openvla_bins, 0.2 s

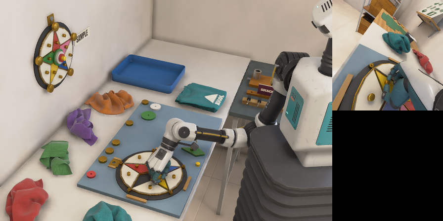R -26 278 1581, -8 85 53, -60 38 -70, 3, tips 18 33 106, 19 58 108, 6 45 64, -10 43 57, -22 41 51. Base. Camera 1938, 5 -83 -55

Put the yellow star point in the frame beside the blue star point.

128 127 127 128 128 128 17 128 125 129 127 132 129 128 128 128 128 128 128 128 128 128 128 128 128
